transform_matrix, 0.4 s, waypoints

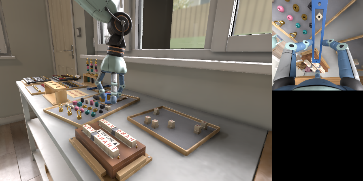R 476 -203 845, -15 5 -99, 48 -87 -11, 90, tips 0 -25 147, 19 12 146, -97 56 127. Base. Camera 185 -632 1003, 68 69 -25, 71 -70 2
matrix: 0.862 0.485 -0.148 0.476 0.496 -0.867 0.048 -0.203 -0.105 -0.115 -0.988 0.845; gripper: 0.090; thumb: 0.000 -0.025 0.147; index: 0.019 0.012 0.146; middle: -0.097 0.056 0.127
base: 0.000 0.000 0.000

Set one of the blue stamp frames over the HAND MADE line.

matrix: 0.630 0.744 -0.223 0.415 0.769 -0.637 0.050 -0.322 -0.105 -0.204 -0.973 0.842; gripper: 0.076; thumb: 0.000 -0.019 0.145; index: 0.014 0.005 0.143; middle: -0.098 0.056 0.126
